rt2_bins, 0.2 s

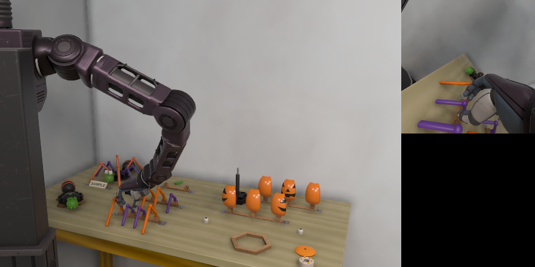R 231 -274 59, 25 13 -96, 40 89 23, 27, tips 13 19 104, 20 59 105, 5 59 105, -8 34 55, -18 33 50. Base. Camera -1007 -462 611, 97 -4 -24, -4 -100 0

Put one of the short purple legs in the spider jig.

0 128 128 128 128 128 128 199 128 130 128 128 126 128 128 126 128 128 128 128 128 128 128 128 128 128
